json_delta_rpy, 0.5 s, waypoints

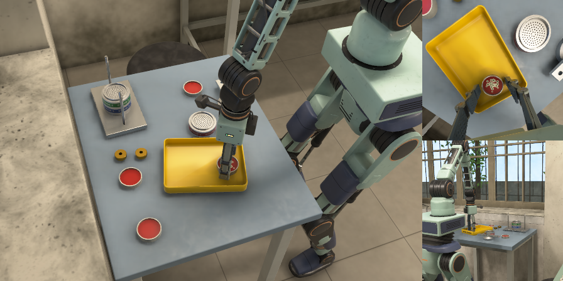R 433 97 31, 0 0 -100, -53 -85 0, 68. Base. Camera 733 699 929, -24 -58 -78, -95 32 5

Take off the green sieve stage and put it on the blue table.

{"arm": {"position": {"x": 2.1, "y": -1.1, "z": 16.8}, "rotation": {"roll": 0.0, "pitch": 0.0, "yaw": -0.3}}, "base": {"forward": -0.1, "left": 0.1, "turn_left": 0.0}}
